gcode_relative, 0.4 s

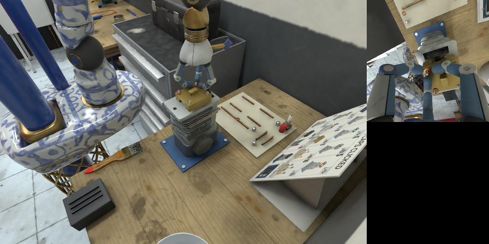R 292 -280 248, 0 1 -100, -76 -65 -1, 20, tips 0 -18 132, 16 8 133, -15 9 133. Base. Camera -11 -678 622, 36 58 -73, 82 -57 -4

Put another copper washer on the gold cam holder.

G91 G1 X2.2 Y0.5 Z19.8 A0.0 B0.0 C1.0 S20.4
